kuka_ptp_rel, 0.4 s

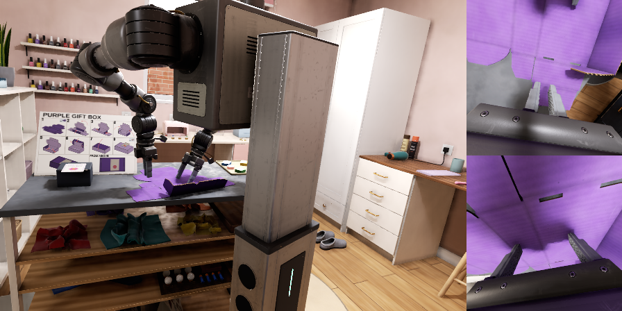R joints 60 27 -92 75 -47 -1 42, 528 -94 818, 2 45 -89, -100 5 0, 93. L joints 84 6 -120 83 -55 -2 72, 515 90 876, 2 -11 -99, -100 9 -3, 17. Torso joints 848. Base. Camera -510 582 1238, 71 -67 -23, -67 -74 9

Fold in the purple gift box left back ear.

R: PTP_REL {A1 -0.01, A2 0.02, A3 0.01, A4 0.15, A5 0.01, A6 -0.13, A7 0.06}
R: GRIP(93.0)
L: PTP_REL {A1 -2.87, A2 -6.59, A3 -5.21, A4 -21.39, A5 -1.71, A6 10.76, A7 -12.16}
